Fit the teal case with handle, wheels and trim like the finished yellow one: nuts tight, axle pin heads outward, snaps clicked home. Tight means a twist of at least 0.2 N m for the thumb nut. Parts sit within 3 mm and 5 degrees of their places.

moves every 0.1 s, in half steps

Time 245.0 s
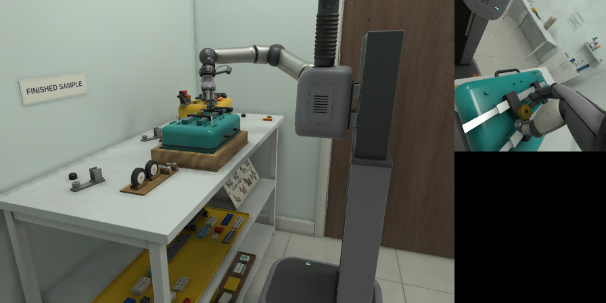C518 R484556567500600501510501400033t513516605i520562606m506562605r491534555e551511612

R501498496498358502500
R501498496498370500500t500505500i500493500m500495500
R501498496498408498500t500505500i500495500m500495500
hold
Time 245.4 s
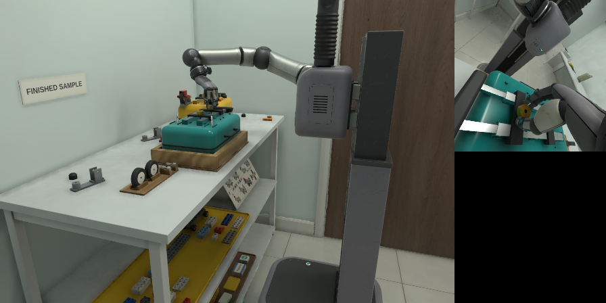C518 R484556566500600499569500428021t513522605i520555606m506555606r491534555e536513602

Rt500507498i499495498m500497498
Rt501520493i498488496m499492496r500500498
Rt503530487i498483494m499487494
Rt502521492i499487496m499491497r500500498
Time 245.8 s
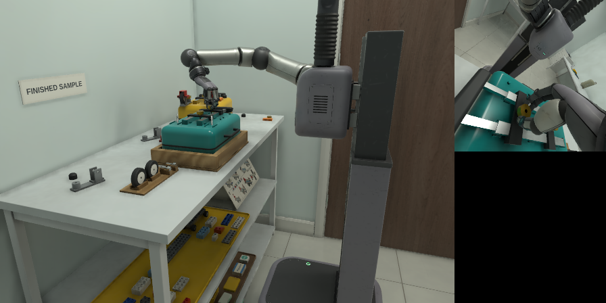C518 R484556566500600500572499431016t512524604i521554605m505553604r491534553e535514600

Rt503521492r500500498
Rt503520493m500493497r500500498
Rt503518494i497489496m500494497r500500498
Rt503515495i497490497m500495498r500500498
Rt502513496i498491497m500496498r500500498
Rt502512497m500497499r500501498
Rr500501498
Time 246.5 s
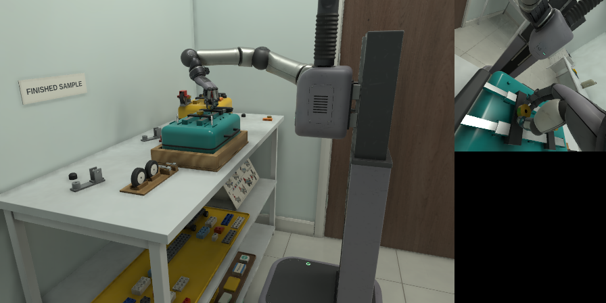C518 R484556566500600500572500431018t512523604i520554605m505553604r491535549e535514600

Rt503514495m500496498r500501498
hold
R502498498500510502500t503518495i498488497m500493498r500501499
R502498498502548502500t503520494i498487496m500492498e529502532
R502498498502590500500t503522493i498486496m500491497
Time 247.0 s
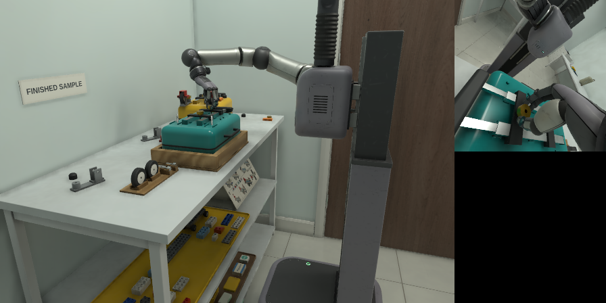C518 R484556566500600500567500425017t512524604i520554606m505552605r491536547e536513602

R502498498500622500500t504521493i498487496m500493497
R502498498500634500500t504519494i498488496m500494497
R502498498498640500500t504517495i498489497m500494498
R502498498498640500500t504516495m500495498e603476547
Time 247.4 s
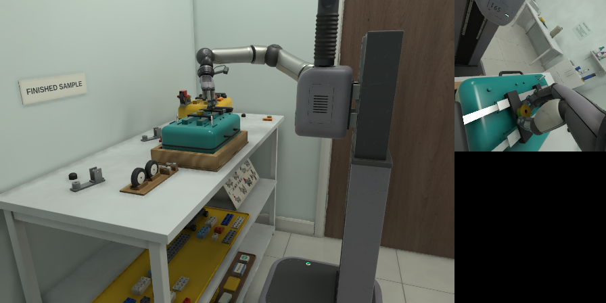C518 R484556567500600501501501400017t511524604i520554606m505553605r491536547e551511612

R502498498498640502500t505515496i498490497
R502498498498638502500t505512497i498491497m500496499
R503498496498634502500t504510497i499492497m500497499e571432490
R503498496498628502500t504508498i499493498m500498499
